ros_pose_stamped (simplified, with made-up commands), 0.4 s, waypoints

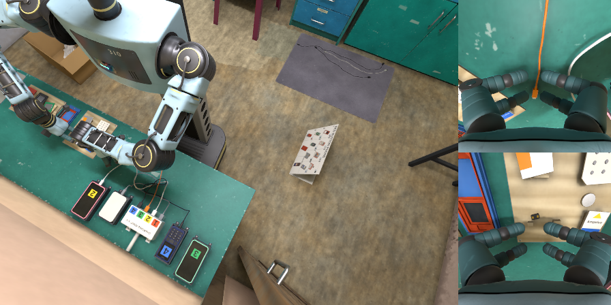R 311 -314 832, 0 0 -100, 9 100 0, 23, tips 19 -20 109, 19 19 109, -19 20 109, -19 -19 109. L 312 -97 822, 0 0 -100, 74 68 0, 15, tips 19 16 109, 19 -16 109, -19 -16 109, -19 16 109. Base. Camera 424 477 1774, -30 -13 -95, -38 93 -1
right_pose: {position: {x: 0.3106, y: -0.3139, z: 0.8318}, orientation: {x: 0.047, y: 0.999, z: -0.001, w: 0.001}}
right_gripper: {position: 0.0228}
right_thumb: {thumb_x: 0.0185, thumb_y: -0.0198, thumb_z: 0.1089}
right_index: {index_x: 0.0186, index_y: 0.0192, index_z: 0.1093}
right_middle: {middle_x: -0.0186, middle_y: 0.0198, middle_z: 0.1090}
right_ring: {ring_x: -0.0186, ring_y: -0.0191, ring_z: 0.1092}
left_pose: {position: {x: 0.3125, y: -0.0972, z: 0.8222}, orientation: {x: -0.402, y: -0.916, z: -0.001, w: 0.002}}
left_gripper: {position: 0.0152}
left_thumb: {thumb_x: 0.0186, thumb_y: 0.0156, thumb_z: 0.1089}
left_index: {index_x: 0.0186, index_y: -0.0158, index_z: 0.1089}
left_middle: {middle_x: -0.0186, middle_y: -0.0160, middle_z: 0.1089}
left_ring: {ring_x: -0.0186, ring_y: 0.0158, ring_z: 0.1088}
base: {forward: 0.0000, left: 0.0000, turn_left: 0.000}

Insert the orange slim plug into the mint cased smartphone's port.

right_pose: {position: {x: 0.3107, y: -0.3138, z: 0.8318}, orientation: {x: 0.047, y: 0.999, z: -0.001, w: 0.001}}
right_gripper: {position: 0.0227}
right_thumb: {thumb_x: 0.0185, thumb_y: -0.0202, thumb_z: 0.1090}
right_index: {index_x: 0.0186, index_y: 0.0197, index_z: 0.1091}
right_middle: {middle_x: -0.0186, middle_y: 0.0197, middle_z: 0.1091}
right_ring: {ring_x: -0.0186, ring_y: -0.0196, ring_z: 0.1094}
left_pose: {position: {x: 0.3222, y: -0.0989, z: 0.7876}, orientation: {x: -0.451, y: -0.892, z: 0.002, w: -0.001}}
left_gripper: {position: 0.0153}
left_thumb: {thumb_x: 0.0186, thumb_y: 0.0155, thumb_z: 0.1088}
left_index: {index_x: 0.0186, index_y: -0.0161, index_z: 0.1090}
left_middle: {middle_x: -0.0186, middle_y: -0.0160, middle_z: 0.1086}
left_ring: {ring_x: -0.0186, ring_y: 0.0160, ring_z: 0.1089}
